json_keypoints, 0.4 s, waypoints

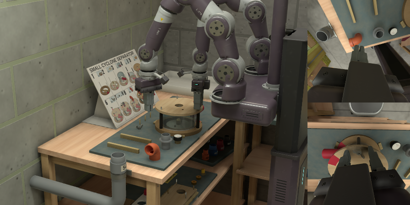R 288 -87 139, 0 0 -100, -20 98 0, 49. L 365 232 216, 0 0 -100, -48 -88 0, 2. Base. Camera -494 1801 876, 44 -83 -34, -88 -47 0
{"right": {"points": [287.8, -86.9, 259.5, 295.2, -120.7, 139.5, 281.2, -53.2, 139.4]}, "left": {"points": [364.8, 232.3, 336.0, 359.2, 222.3, 216.0, 369.9, 241.9, 216.0]}, "base": [0.0, 0.0, 0.000]}

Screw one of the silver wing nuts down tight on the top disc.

{"right": {"points": [286.8, -87.3, 259.1, 289.1, -97.1, 139.1, 285.7, -77.4, 139.1]}, "left": {"points": [364.8, 232.3, 336.0, 358.2, 220.6, 216.0, 370.8, 243.6, 216.0]}, "base": [-0.1, 0.1, 0.000]}
